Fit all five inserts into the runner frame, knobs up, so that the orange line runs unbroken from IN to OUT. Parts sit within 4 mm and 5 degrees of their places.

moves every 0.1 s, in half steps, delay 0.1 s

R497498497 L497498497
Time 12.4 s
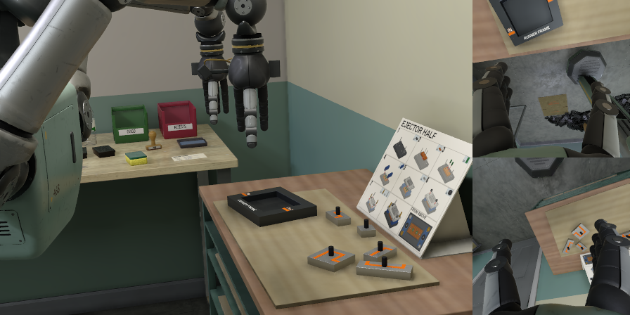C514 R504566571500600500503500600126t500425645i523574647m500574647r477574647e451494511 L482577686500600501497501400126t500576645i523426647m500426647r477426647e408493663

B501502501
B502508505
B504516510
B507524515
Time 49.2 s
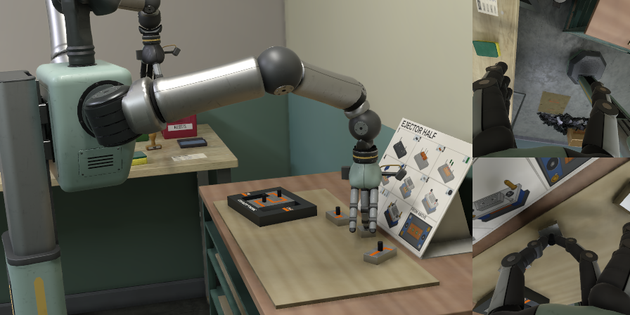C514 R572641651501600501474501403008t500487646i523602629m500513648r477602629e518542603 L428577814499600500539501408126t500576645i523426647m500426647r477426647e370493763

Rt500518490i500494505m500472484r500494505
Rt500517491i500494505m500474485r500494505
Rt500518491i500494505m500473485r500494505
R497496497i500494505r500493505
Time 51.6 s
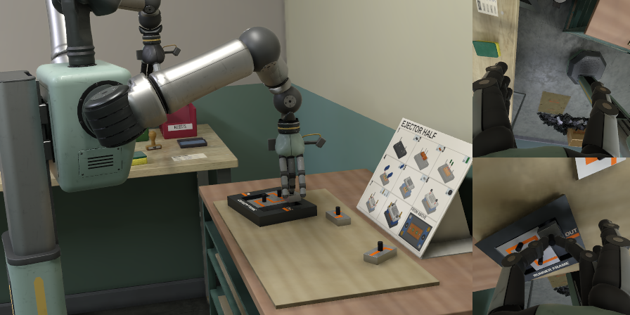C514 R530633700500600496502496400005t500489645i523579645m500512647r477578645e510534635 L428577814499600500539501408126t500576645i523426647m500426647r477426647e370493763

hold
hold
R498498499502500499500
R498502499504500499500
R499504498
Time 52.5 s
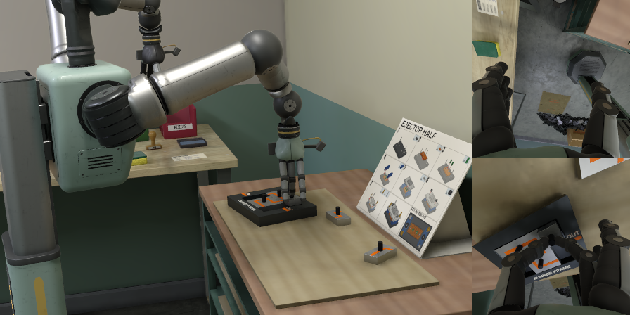C514 R530635700501600498502498400005t500489645i523579645m500512647r477578645e511536634 L428577814499600500539501408126t500576645i523426647m500426647r477426647e370493763

R499516498
R499514498
R499510498
R499506498
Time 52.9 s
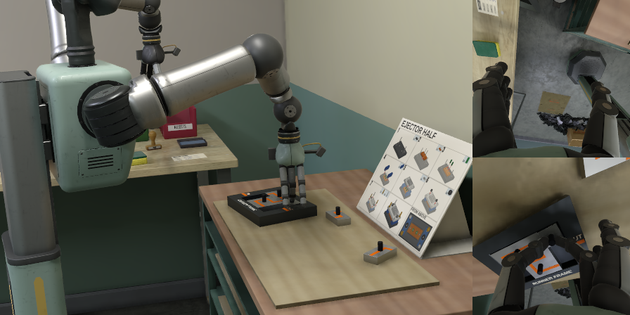C514 R530639700501600498502498400005t500489645i523579645m500512647r477578645e511538634 L428577814499600500539501408126t500576645i523426647m500426647r477426647e370493763

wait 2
Rt500509497m500485494
Rt500501500m500499500
Rt500499500m500501500
hold
Rt500499499m500500499
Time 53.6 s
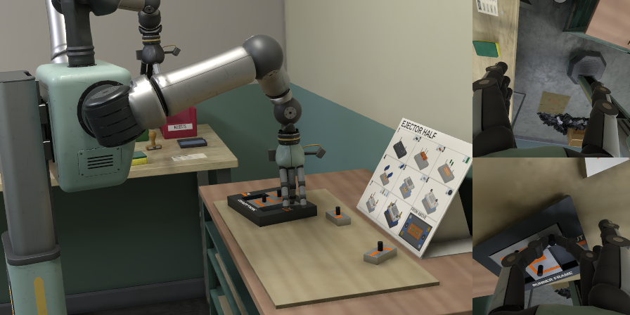C514 R530639700501600498502498400009t500487645i523579645m500514647r477578645e511538634 L428577814499600500539501408126t500576645i523426647m500426647r477426647e370493763

Rm500500499
Rt500495500i500502499m500504500r500502499
Rt500490500i500512493m500509500r500513493
Rt500488500i500517489m500510500r500514492
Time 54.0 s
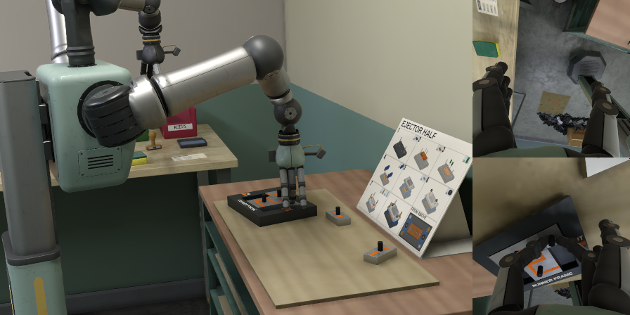C514 R530639700501600498502498400017t500483645i523582643m500517647r477582643e511538634 L428577814499600500539501408126t500576645i523426647m500426647r477426647e370493763

Rt500492500i500517489m500507500r500516490
Ri500512491m500503500r500512491
Ri500508494r500509493
R499492498r500506495
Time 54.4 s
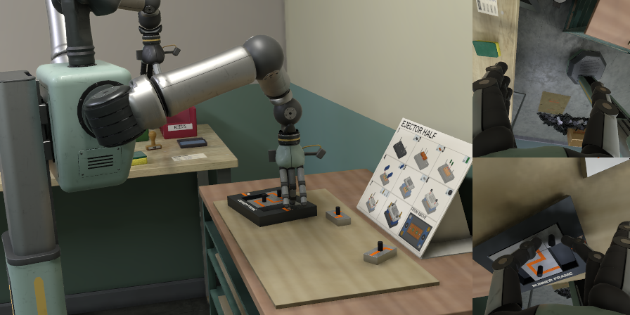C514 R530639700501600498502498400031t500475645i523599633m500524647r477599632e511538634 L428577814499600500539501408126t500576645i523426647m500426647r477426647e370493763

R499480498i500504496
R504470493502504501500
R512468485502508501500
R530474473500514500500i500502498
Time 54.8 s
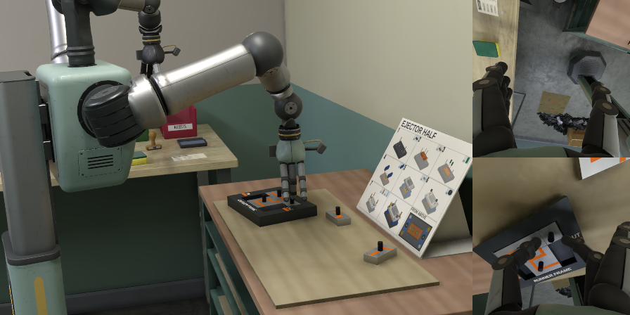C514 R531634699501600499499499400031t500475645i523599632m500524647r477602629e511536632 L428577814499600500539501408126t500576645i523426647m500426647r477426647e370493763

R551484458500522500500
R569492444502528501500i500502498
R582496431504534501500
R578502434502534501500
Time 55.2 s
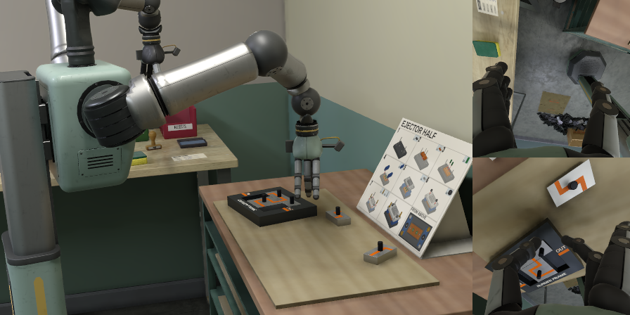C514 R546632688500600500478500402031t500475645i523598633m500524647r477602629e514536624 L428577814499600500539501408126t500576645i523426647m500426647r477426647e370493763

R567508443502530499500i500503498
R546510460502522499500i500505495
R528512472500514500500i500504496
R514510485500506500500i500503497
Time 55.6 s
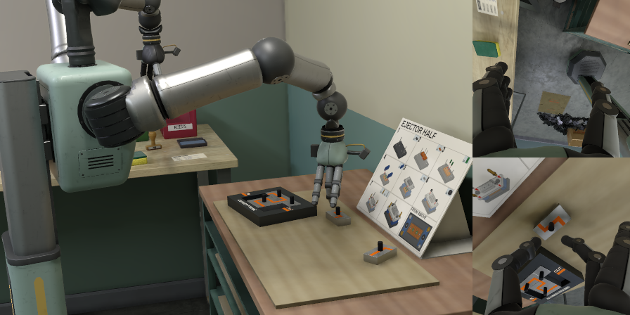C514 R557634679500600501461501408031t500475645i523601631m500524647r477602629e516540619 L428577814499600500539501408126t500576645i523426647m500426647r477426647e370493763

hold
hold
hold
R499508498t500504500m500496500
R501518498t500505500m500495500
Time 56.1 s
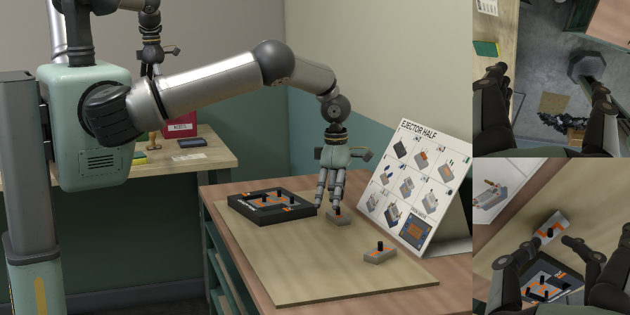C514 R558636678500600501461501408030t500475645i523602629m500523647r477602629e516540619 L428577814499600500539501408126t500576645i523426647m500426647r477426647e370493763

R501522498499500498500t500505500m500495500
R499522498t500505500m500495500
R497516497500500500500t500505500m500495500
R499508498t500505500m500495500
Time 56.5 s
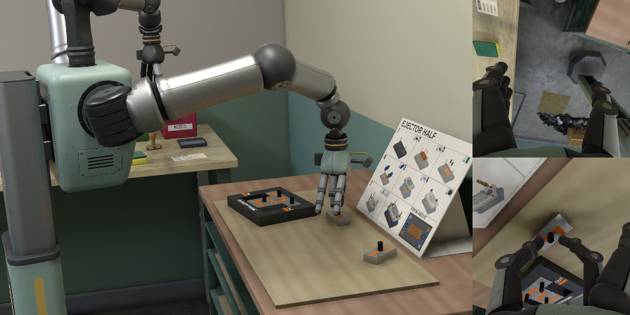C514 R558640678501600500461501408019t500480645i523602629m500518647r477602629e517543620 L428577814499600500539501408126t500576645i523426647m500426647r477426647e370493763

R499502498t500505500m500495500
Rt500505500m500495500
Rt500505500m500495500
Rt500501500m500499500
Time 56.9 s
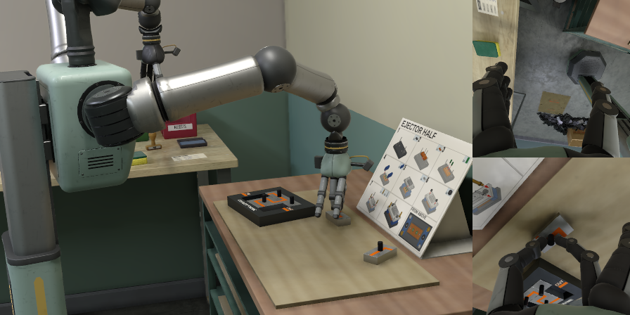C514 R558641678501600501461501408009t500486645i523602629m500513647r477602629e517543620 L428577814499600500539501408126t500576645i523426647m500426647r477426647e370493763

Rt500506497i500498502m500489495r500499501
Rt500512494i500495504m500480490r500496503
R499500498t500517491i500494505m500473485r500493506
Ri500494505m500475486r500494505
R499496498i500494505m500474486r500494505
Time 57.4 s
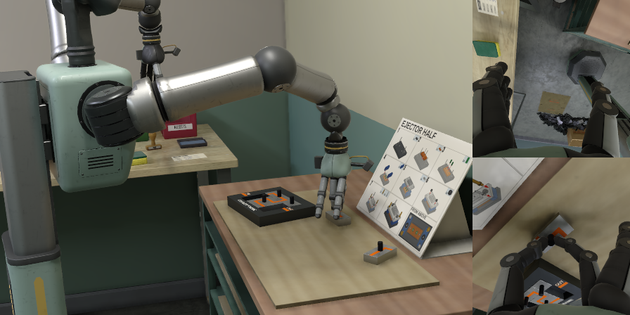C514 R558641678501600501461501408005t500487644i523597633m500511646r477598633e517544620 L428577814499600500539501408126t500576645i523426647m500426647r477426647e370493763

R499486498i500493505r500494505
R497472497t500516493i500493504r500494504
R490454499500508500500i500493504
R483440502500516500500i500493504r500496502
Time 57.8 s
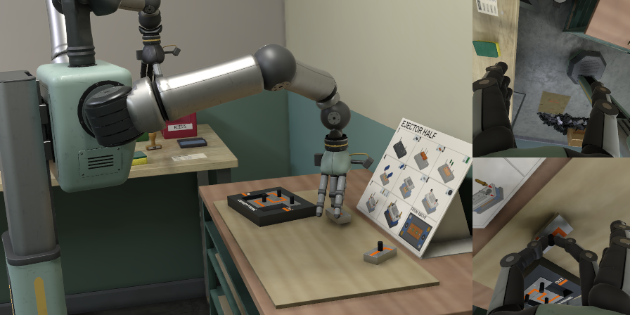C514 R558637678501600501460501408005t500488644i523589639m500511646r477590639e516540619 L428577814499600500539501408126t500576645i523426647m500426647r477426647e370493763

R469442508500530500500i500493504r500495503
R455452515501544502500i500493504r500495503e494476498
R443472518501556502500i500494503r500495503e493476502
R437486520499564502500e492478506
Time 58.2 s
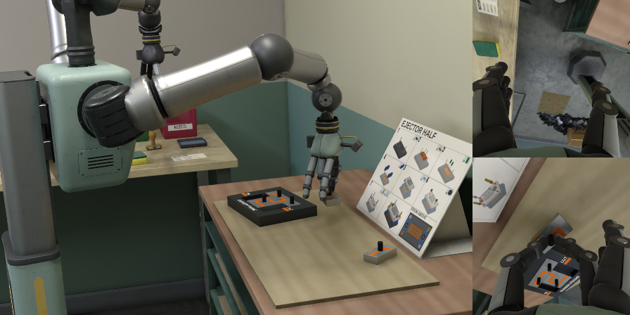C514 R551626681500600501437501423005t500487644i523581644m500511646r477585642e515534617 L428577814499600500539501408126t500576645i523426647m500426647r477426647e370493763

R434494522499566502500e494486509
R434496524501566502500e498498508
R434498522501568504500e497496510
R435500520499568504500e496496514
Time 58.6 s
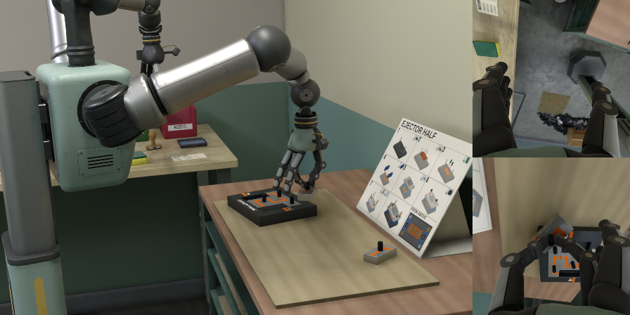C514 R536625687499600501407500462005t500487644i523579645m500511646r477583643e514532618 L428577814499600500539501408126t500576645i523426647m500426647r477426647e370493763

R435498520499566504500e493492517
R435500520499566504500e496498515
R443502518499556502500e500508515
R457508513499544502500e503516513
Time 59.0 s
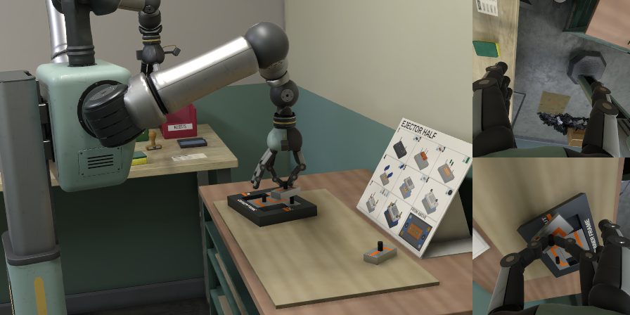C514 R522625692497600501401497511005t500487644i523579645m500511646r477583643e513531621 L428577814499600500539501408126t500576645i523426647m500426647r477426647e370493763

R471516507499530502500
R483526502499516502500
R492526500500508500500
R496520499
